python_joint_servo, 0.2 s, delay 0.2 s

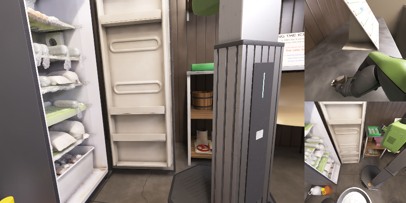R joints 5 48 79 -81 146, 437 -645 890, 54 -38 -75, -67 -73 -11, 4, tips 45 19 123, 19 43 119, 4 33 77, -8 37 57. Torso joints 752. Base. Camera -484 629 882, 86 -47 -19, -49 -87 -5
arm.servo_j([0.087, 0.840, 1.373, -1.410, 2.544])
arm.gripper.move(0.004)
arm.move_thumb(0.045, 0.019, 0.123)
arm.move_index(0.019, 0.043, 0.119)
arm.move_middle(0.004, 0.033, 0.077)
arm.move_ring(-0.008, 0.037, 0.057)
torso.move(0.752)
base.move(0.000, 0.000, 0.000)

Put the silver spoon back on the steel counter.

arm.gripper.move(0.000)
arm.move_thumb(0.062, 0.025, 0.114)
arm.move_index(0.019, 0.041, 0.118)
arm.move_middle(0.004, 0.034, 0.076)
arm.move_ring(-0.011, 0.040, 0.062)
